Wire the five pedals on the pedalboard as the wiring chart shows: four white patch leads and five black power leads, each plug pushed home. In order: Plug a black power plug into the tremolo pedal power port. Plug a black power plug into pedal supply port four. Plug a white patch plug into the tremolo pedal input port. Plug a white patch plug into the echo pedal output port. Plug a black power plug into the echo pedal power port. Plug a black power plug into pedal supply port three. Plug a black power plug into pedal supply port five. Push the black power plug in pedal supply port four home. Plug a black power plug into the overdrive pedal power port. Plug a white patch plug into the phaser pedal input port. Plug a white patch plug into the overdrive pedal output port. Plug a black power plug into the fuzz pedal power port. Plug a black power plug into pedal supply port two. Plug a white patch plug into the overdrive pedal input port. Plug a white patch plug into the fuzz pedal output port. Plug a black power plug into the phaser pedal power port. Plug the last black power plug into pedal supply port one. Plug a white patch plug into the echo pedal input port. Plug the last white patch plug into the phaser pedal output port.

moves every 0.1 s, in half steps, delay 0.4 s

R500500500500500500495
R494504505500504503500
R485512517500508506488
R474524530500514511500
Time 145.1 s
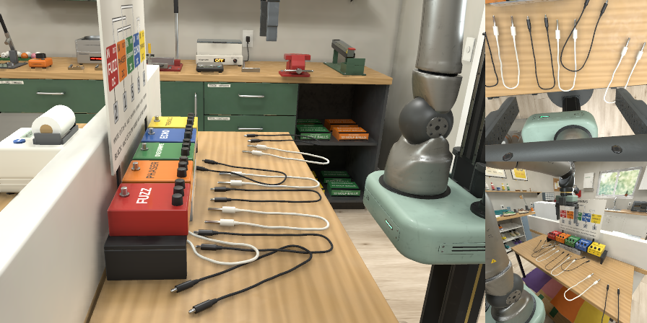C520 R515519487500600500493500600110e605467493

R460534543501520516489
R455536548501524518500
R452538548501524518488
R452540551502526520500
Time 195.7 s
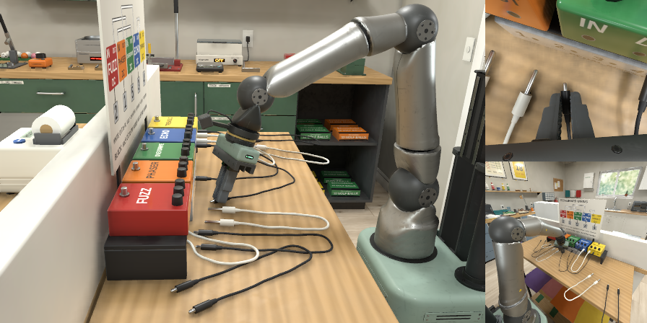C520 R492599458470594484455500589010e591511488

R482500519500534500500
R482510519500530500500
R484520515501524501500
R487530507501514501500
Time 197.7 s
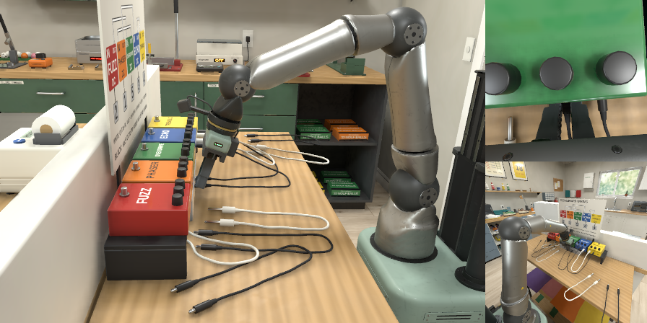C520 R481595465468595498493500600010e585513486

hold
hold
R500500503500500500514
R500500503500500500508
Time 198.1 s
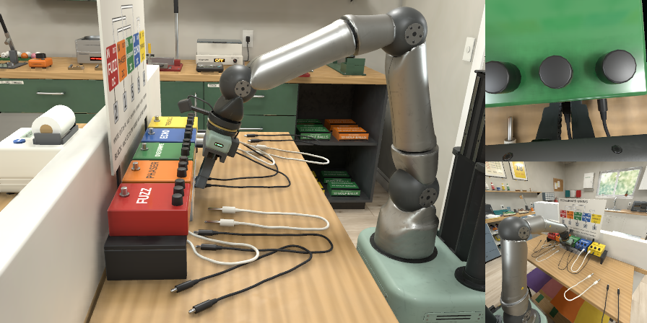C520 R481595465466594498493500600010e585513486

R500498500
hold
R501492499
R504478499
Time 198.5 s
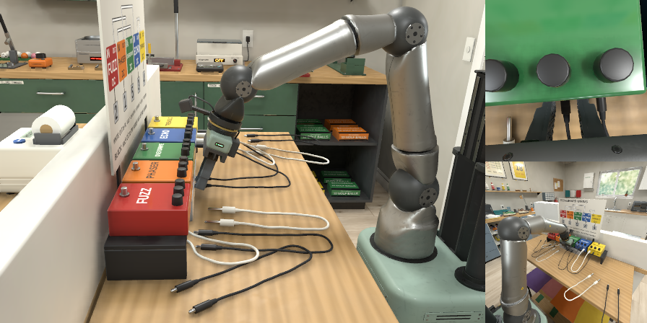C520 R481595465466594497493500600024e585513486

R510458505500500497507
R514444512500500494500
R512452524500500489519
R509476538501500480500
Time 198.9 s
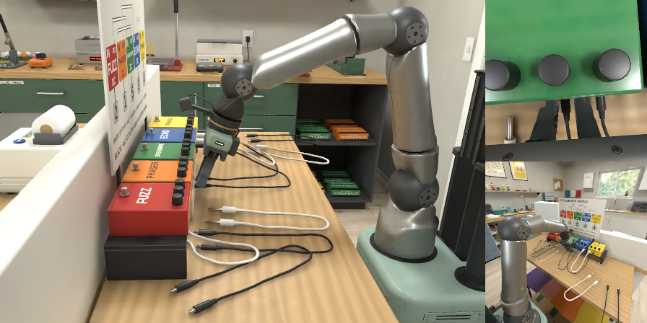C520 R481593465466594498493500600018e586513486

R504496543502500479509
R502502534503500483500
R502502520500500489500
hold
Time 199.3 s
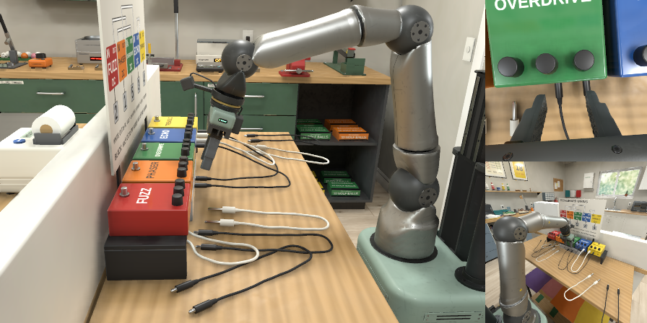C520 R484583469472596498493500600044e588512488

hold
hold
R505482509501500501503
R513466523501498501495
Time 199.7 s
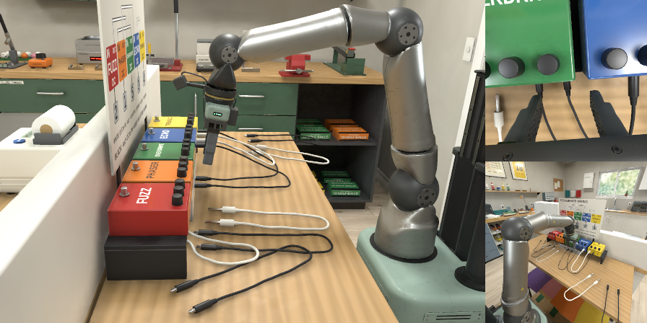C520 R485583475483598498493501600053e584513488

R524466552500498503500
R532476577498496504496
R537486595500494506500
R534494600500494506496
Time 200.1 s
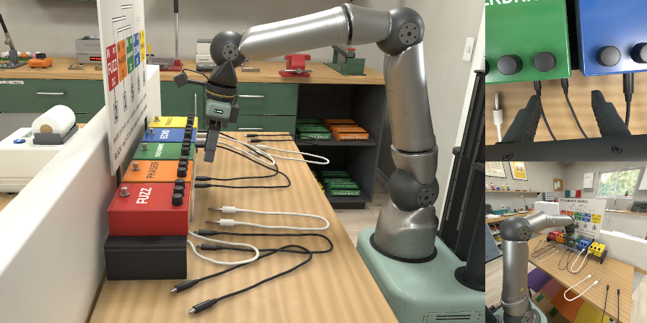C520 R486580476482598499492500600053e584513488

R534500600500496506500
R535500602500496506496
R535500602498494504500
R534500603498494504496
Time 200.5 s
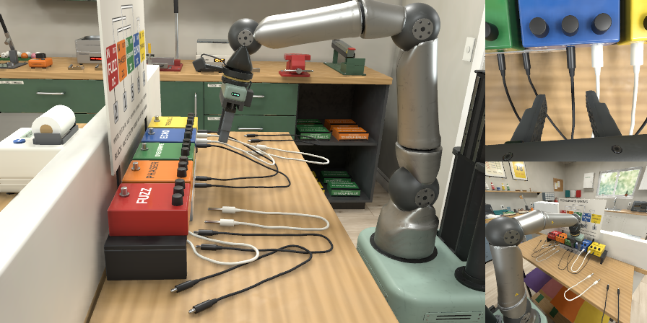C520 R493576494479598498489500599040e594511492

R532500601500496506500
R535500602500496506496
R535500602500494506500
R534500603500494506496
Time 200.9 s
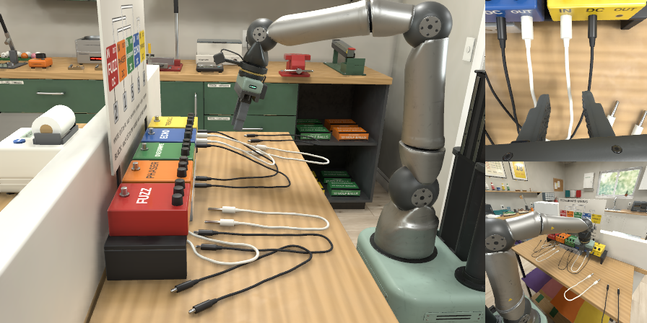C520 R500576517475597495485501599032e601510495

R532502601500496506500
R532508599501496504497
R527526587500496503500
R518546571498496504500
